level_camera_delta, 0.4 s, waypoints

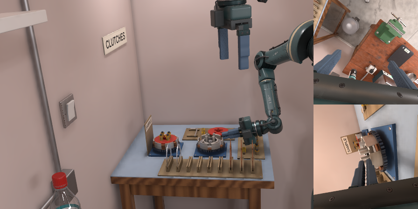R 233 657 1489, -95 22 22, 22 97 -5, 5. L 159 186 850, 0 100 0, 18 0 -98, 110. Base. Camera 724, -3 31 95, 100 9 0

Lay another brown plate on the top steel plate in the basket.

R501490497499500496502 L500500500
